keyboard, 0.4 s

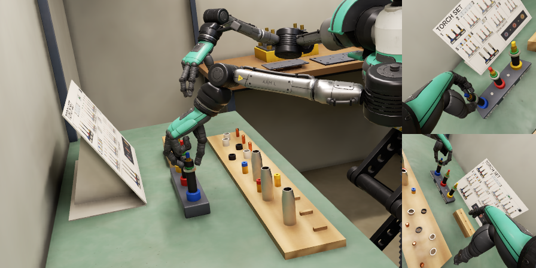R -38 337 1415, 1 100 0, -74 0 -67, 96, tips 16 -12 123, 24 106 124, 6 106 125, -10 40 66, -21 39 59. L -79 408 1020, -1 100 3, 100 1 -10, 22, tips 15 -28 124, 24 -64 126, 7 -65 125, -10 -43 56, -22 -42 51. Base. Camera 519, -4 32 95, 99 12 0

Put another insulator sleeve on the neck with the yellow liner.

R> d3 f4 s2 e1 x9 thumb -1 13 1 index 0 -8 1 middle 0 -8 0 L> r7 z7 thumb 0 -1 0 middle 0 -1 1 ring 0 1 4 little 1 1 7
